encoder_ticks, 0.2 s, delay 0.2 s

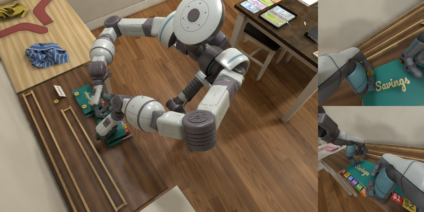R joints 79 63 -48 124 79 -46 46, 644 -118 23, -18 62 -77, 96 29 1, 6, tips 27 40 132, 27 77 134, 9 54 91. L joints 151 27 -123 117 60 -65 103, 723 6 27, 1 1 -100, -100 -5 -1, 7, tips 24 -38 133, 27 -76 136, 9 -54 81. Torso joints 275. Camera 874 633 1218, -34 -43 -83, -80 60 1
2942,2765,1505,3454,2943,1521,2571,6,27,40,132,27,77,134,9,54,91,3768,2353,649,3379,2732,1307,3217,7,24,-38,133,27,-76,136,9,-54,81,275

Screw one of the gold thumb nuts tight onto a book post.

2939,2763,1501,3451,2939,1523,2567,7,24,39,133,26,78,135,9,54,91,3792,2427,594,3353,2802,1653,2728,0,25,-44,130,28,-67,132,9,-55,79,274
